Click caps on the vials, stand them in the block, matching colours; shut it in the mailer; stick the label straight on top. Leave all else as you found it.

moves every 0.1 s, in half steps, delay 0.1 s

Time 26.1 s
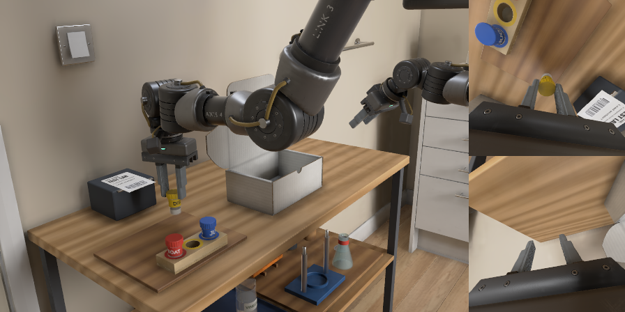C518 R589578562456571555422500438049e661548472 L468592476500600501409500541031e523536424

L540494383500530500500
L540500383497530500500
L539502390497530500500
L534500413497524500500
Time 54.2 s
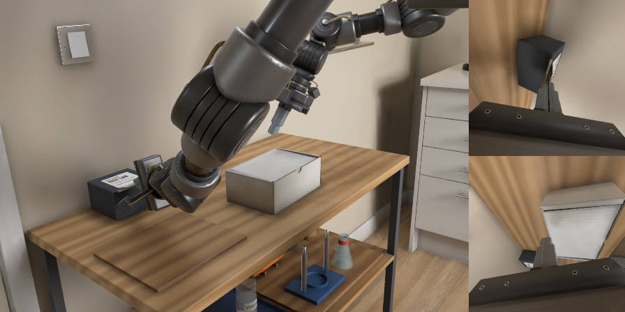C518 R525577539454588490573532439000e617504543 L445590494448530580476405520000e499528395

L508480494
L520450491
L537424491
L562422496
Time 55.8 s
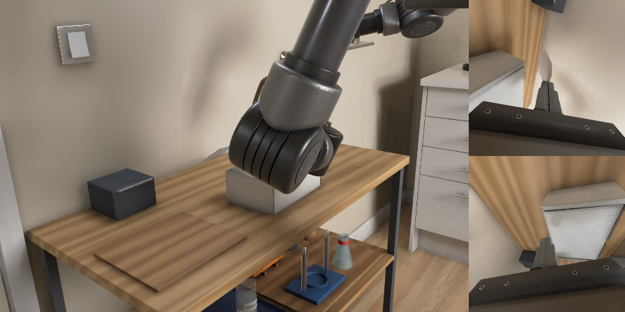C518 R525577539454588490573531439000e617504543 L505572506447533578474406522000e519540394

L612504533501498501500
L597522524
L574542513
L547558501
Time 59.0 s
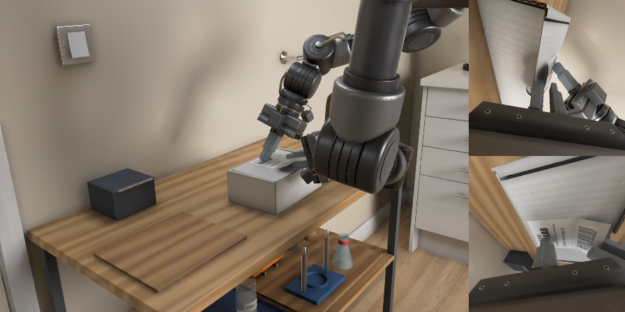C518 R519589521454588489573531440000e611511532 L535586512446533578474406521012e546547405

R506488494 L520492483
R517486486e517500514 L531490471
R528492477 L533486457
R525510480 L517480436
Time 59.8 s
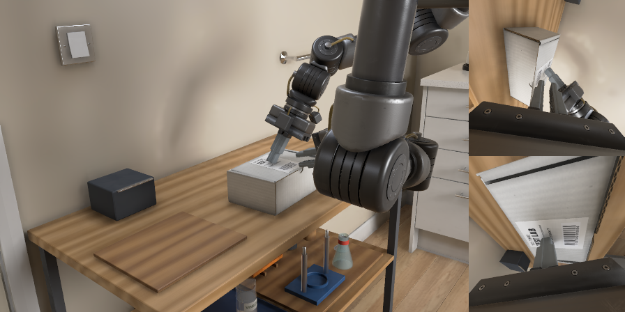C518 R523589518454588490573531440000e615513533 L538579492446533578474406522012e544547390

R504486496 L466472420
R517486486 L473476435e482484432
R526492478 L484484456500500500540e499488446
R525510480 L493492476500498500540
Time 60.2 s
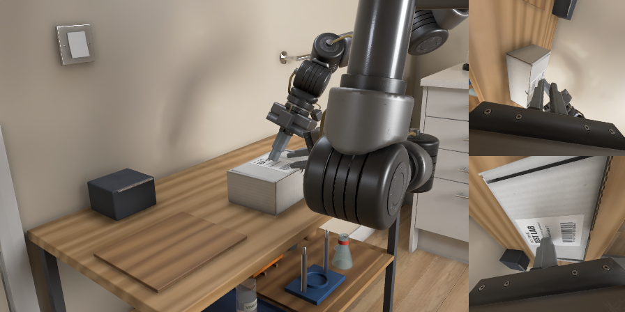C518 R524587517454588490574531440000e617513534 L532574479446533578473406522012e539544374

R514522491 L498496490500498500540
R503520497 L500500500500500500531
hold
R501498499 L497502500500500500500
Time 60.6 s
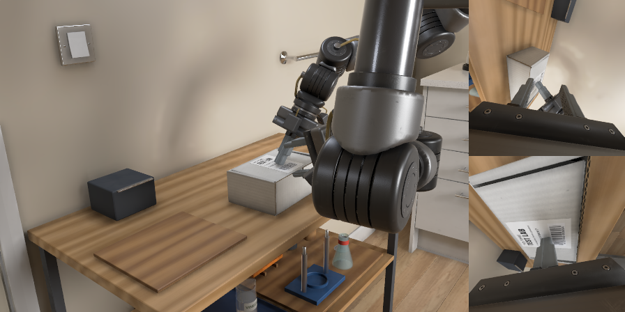C518 R528589514454588490573531440000e620515534 L531573476446533577473406522059e540543369

R506488494
R517486486
R526492478 L501500501
R525510480
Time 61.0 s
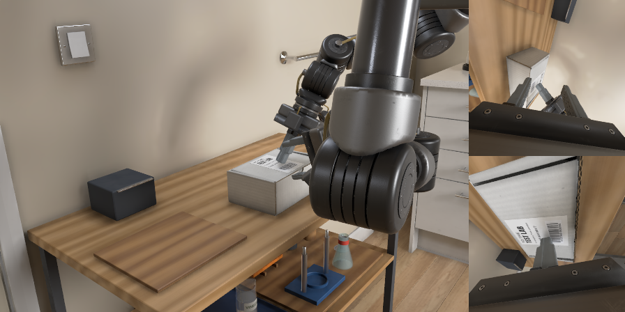C518 R529587513454588489574531440000e621516535 L531573476446533577473406521060e540543369

R514524488
R503520497
R500508500
R500494500
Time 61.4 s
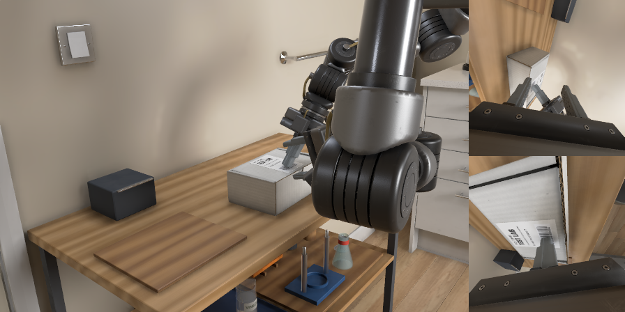C518 R532589511454588489573531440000e624518534 L531573476446533577473406521060e540543370

R503476503499500499540
R514452514500500500540
R533434529500500500540
R555436547500500500540
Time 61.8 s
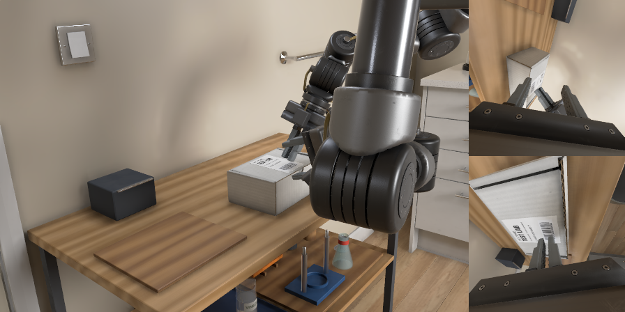C518 R533583512454588489573531439015e625516536 L531574476446533577473406521060e540544370

R570446560500500500538
R575454564
R570458560e567464548
R556468546e552468536
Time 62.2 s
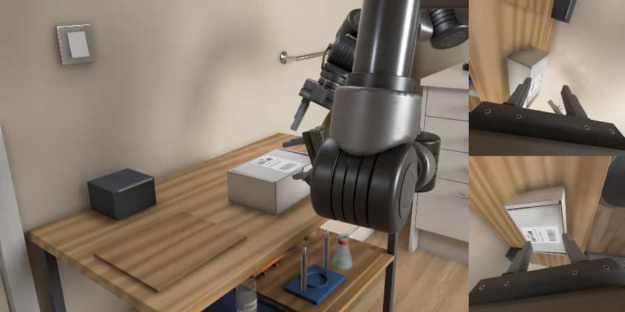C518 R545574522454588490573531439060e636511545 L531573476446533577473406521060e540544370

R539478532e536478523
R520488517
hold
hold
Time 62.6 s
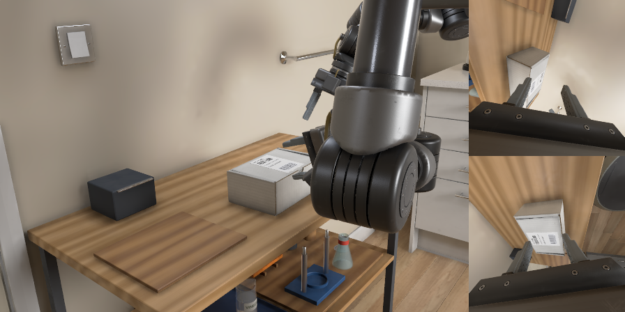C518 R553569529454588490573531440060e645507551 L531573476446533577473406521060e540543370

hold
hold
hold
hold
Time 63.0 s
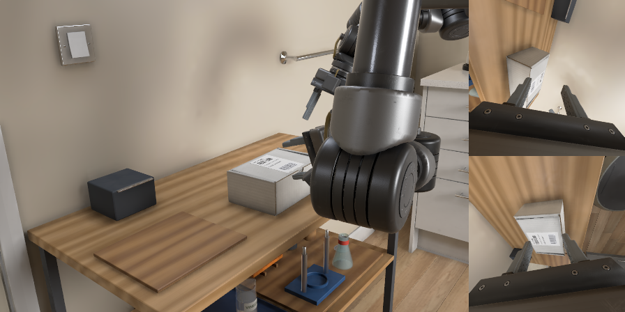C518 R553569529454588490573531440060e645507551 L531573476446533577473406521060e540543370

hold
hold
hold
hold
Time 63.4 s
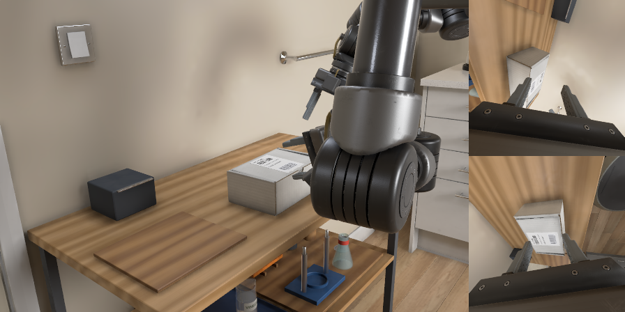C518 R553569529454588490573531440060e645507551 L531573476446533577473406521060e540543370

done
